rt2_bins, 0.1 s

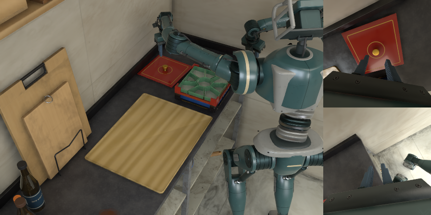R 416 37 165, 27 -27 -92, -76 -65 -3, 22. L 548 482 119, 0 0 -100, 36 -93 0, 46. Base. Camera -1218 659 1301, 74 -7 -66, -9 -100 0

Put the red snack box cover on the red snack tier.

0 128 128 128 128 128 128 203 128 128 120 128 128 128 148 128 128 128
